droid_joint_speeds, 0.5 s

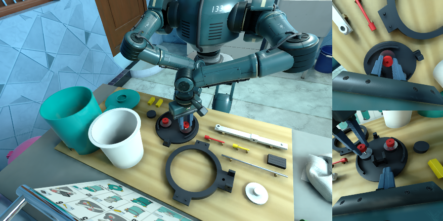R joints 88 -4 -126 123 -146 104 144, 353 -7 35, 79 -8 -61, -10 -100 0, 0. L joints 93 21 -105 95 -89 76 121, 449 50 59, 1 1 -100, 74 -67 0, 26. Torso joints 359. Base. Camera 874 213 583, -62 -36 -70, -42 90 -9

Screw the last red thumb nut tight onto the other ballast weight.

[0.00, 0.00, 0.00, 0.00, 0.00, 0.00, 0.00, 1.00, -0.05, 0.00, 0.00, -0.02, -0.04, -0.03, -1.07, 1.00, 0.000, 0.000, 0.000, 0.000]
